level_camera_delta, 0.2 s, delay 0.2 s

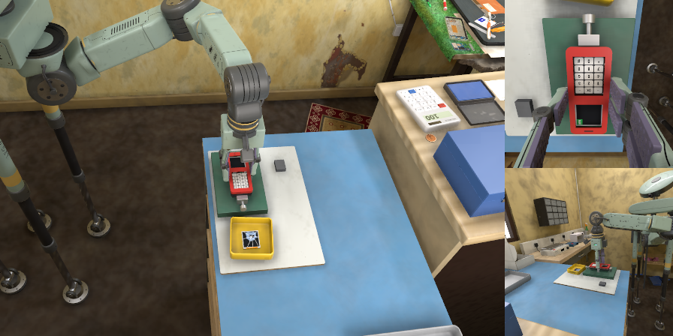R 28 784 632, 0 100 0, -99 0 -13, 48. Camera 853, 6 78 63, 100 -7 0

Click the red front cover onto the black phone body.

R500511500500500500488
